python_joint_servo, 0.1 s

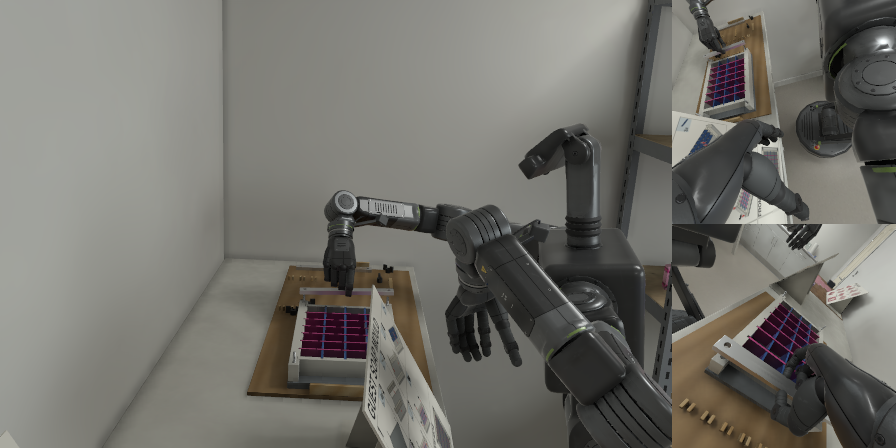R joints 95 38 -78 70 124 -87 -71, 534 -160 80, -3 6 -100, -26 96 7, 8, tips 18 31 106, 20 62 108, 7 45 63, -10 43 56, -22 42 51. L joints 81 97 -31 130 141 -106 -5, 179 323 201, -39 16 -91, -42 84 33, 96, tips 15 12 123, 21 -106 124, 4 -106 125, -13 -107 122, -28 -104 102. Torso joints 211. Base. Camera 196 1338 659, 23 -94 -25, -97 -25 4
right.servo_j([1.663, 0.665, -1.367, 1.227, 2.165, -1.516, -1.238])
right.gripper.move(0.008)
right.move_thumb(0.018, 0.031, 0.106)
right.move_index(0.020, 0.062, 0.108)
right.move_middle(0.007, 0.045, 0.063)
right.move_ring(-0.010, 0.043, 0.056)
right.move_little(-0.022, 0.042, 0.051)
left.servo_j([1.417, 1.690, -0.549, 2.271, 2.468, -1.848, -0.088])
left.gripper.move(0.096)
left.move_thumb(0.015, 0.012, 0.123)
left.move_index(0.021, -0.106, 0.124)
left.move_middle(0.004, -0.106, 0.125)
left.move_ring(-0.013, -0.107, 0.122)
left.move_little(-0.028, -0.104, 0.102)
torso.move(0.211)
base.move(0.000, 0.000, 0.000)

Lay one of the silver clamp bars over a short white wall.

right.servo_j([1.662, 0.673, -1.368, 1.243, 2.155, -1.498, -1.222])
right.gripper.move(0.000)
right.move_thumb(0.018, 0.038, 0.103)
right.move_index(0.021, 0.051, 0.101)
right.move_ring(-0.010, 0.043, 0.055)
right.move_little(-0.021, 0.041, 0.051)
